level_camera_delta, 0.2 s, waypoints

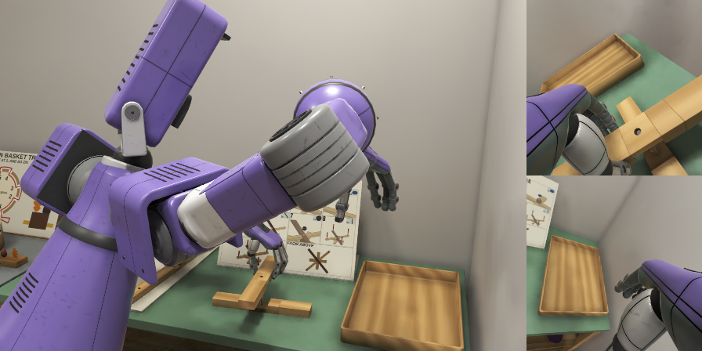R 182 318 935, 0 100 0, 76 0 65, 96, tips 15 -12 123, 21 106 124, 4 106 125, -13 107 122. L 6 611 1281, -1 100 -5, -95 1 30, 34, tips 14 -20 124, 20 -70 125, 4 -69 125, -13 -69 121. Base. Camera 699, 0 26 97, 100 0 0

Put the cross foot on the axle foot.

L499506499499498500485t499469490i500516496m500510497r500506499 B500500500
